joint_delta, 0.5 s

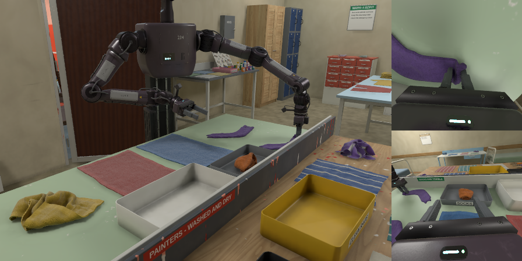R joints 1 43 -69 127 38 -23 -165, 403 0 198, 83 49 -27, 51 -86 0, 80. L joints 65 55 -100 38 -56 17 112, 484 576 14, 6 -3 -100, -54 84 -6, 20. Torso joints 815. Base. Camera 1564 -670 562, -83 46 -31, 49 87 0

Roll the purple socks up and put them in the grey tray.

R500499500500500499499500 L498493498489500506498492 B500500500
